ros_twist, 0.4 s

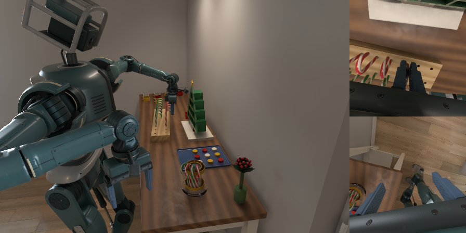R 301 -344 240, 0 0 -100, -77 -64 0, 96. L 355 467 142, -4 1 -100, 9 -100 -1, 8. Base. Camera 458 -819 679, -6 91 -40, 100 6 -3

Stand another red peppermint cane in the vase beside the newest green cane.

right_twist: {linear: {x: 0.000, y: 0.000, z: 0.000}, angular: {x: 0.00, y: 0.00, z: 0.00}}
right_gripper: {position: 0.096}
left_twist: {linear: {x: 0.011, y: -0.074, z: 0.202}, angular: {x: 0.00, y: 0.00, z: 0.00}}
left_gripper: {position: 0.005}
cmd_vel: {linear: {x: 0.000, y: 0.000}, angular: {z: 0.000}}
